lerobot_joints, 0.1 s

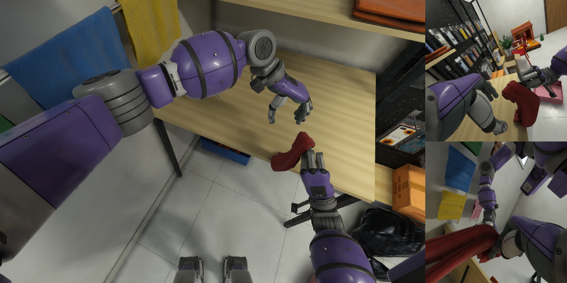R joints -8 8 13 81 165 -76 171, 356 -261 957, 98 -5 19, -13 54 83, 0, tips 8 56 118, 21 29 115, 6 47 62, -10 43 56. L joints 78 -1 -75 65 91 -60 -35, 423 -205 995, -13 -8 -99, 3 100 -9, 55, tips 15 -12 124, 21 -82 125, 4 -82 125, -12 -83 121. Torso joints 520. Base. Head 0 58. Camera 95 0 1402, 53 0 -85, 0 -100 0
{"right_j1.pos": -8.0, "right_j2.pos": 8.4, "right_j3.pos": 13.3, "right_j4.pos": 80.9, "right_j5.pos": 165.0, "right_j6.pos": -75.5, "right_j7.pos": 171.1, "right_grip.pos": 0, "right_thumb_x.pos": 7.8, "right_thumb_y.pos": 55.9, "right_thumb_z.pos": 118.1, "right_index_x.pos": 20.8, "right_index_y.pos": 29.2, "right_index_z.pos": 115.4, "right_middle_x.pos": 6.3, "right_middle_y.pos": 46.6, "right_middle_z.pos": 62.1, "right_ring_x.pos": -10.2, "right_ring_y.pos": 43.3, "right_ring_z.pos": 55.7, "left_j1.pos": 78.4, "left_j2.pos": -1.4, "left_j3.pos": -75.3, "left_j4.pos": 64.5, "left_j5.pos": 91.1, "left_j6.pos": -60.3, "left_j7.pos": -34.8, "left_grip.pos": 58, "left_thumb_x.pos": 14.9, "left_thumb_y.pos": -11.7, "left_thumb_z.pos": 124.3, "left_index_x.pos": 21.1, "left_index_y.pos": -82.0, "left_index_z.pos": 125.4, "left_middle_x.pos": 3.8, "left_middle_y.pos": -82.2, "left_middle_z.pos": 124.9, "left_ring_x.pos": -12.0, "left_ring_y.pos": -82.9, "left_ring_z.pos": 121.4, "t1.pos": 520.4, "forward.pos": 0.0, "left.pos": 0.0, "turn_left.pos": 0.0, "pan.pos": 0.0, "tilt.pos": 58.0}

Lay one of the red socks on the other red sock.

{"right_j1.pos": -8.0, "right_j2.pos": 8.4, "right_j3.pos": 13.3, "right_j4.pos": 81.0, "right_j5.pos": 165.0, "right_j6.pos": -75.5, "right_j7.pos": 171.2, "right_grip.pos": 0, "right_thumb_x.pos": 17.9, "right_thumb_y.pos": 72.2, "right_thumb_z.pos": 109.9, "right_index_x.pos": 22.4, "right_index_y.pos": 21.2, "right_index_z.pos": 109.4, "right_middle_x.pos": 6.2, "right_middle_y.pos": 44.8, "right_middle_z.pos": 63.1, "right_ring_x.pos": -10.2, "right_ring_y.pos": 42.7, "right_ring_z.pos": 55.8, "left_j1.pos": 82.2, "left_j2.pos": -5.1, "left_j3.pos": -79.2, "left_j4.pos": 60.3, "left_j5.pos": 98.6, "left_j6.pos": -60.3, "left_j7.pos": -34.4, "left_grip.pos": 53, "left_thumb_x.pos": 14.9, "left_thumb_y.pos": -10.7, "left_thumb_z.pos": 124.3, "left_index_x.pos": 21.1, "left_index_y.pos": -81.0, "left_index_z.pos": 125.4, "left_middle_x.pos": 3.8, "left_middle_y.pos": -82.2, "left_middle_z.pos": 125.9, "left_ring_x.pos": -12.1, "left_ring_y.pos": -81.1, "left_ring_z.pos": 121.4, "t1.pos": 520.2, "forward.pos": -0.1, "left.pos": 0.1, "turn_left.pos": 0.0, "pan.pos": 0.0, "tilt.pos": 57.9}
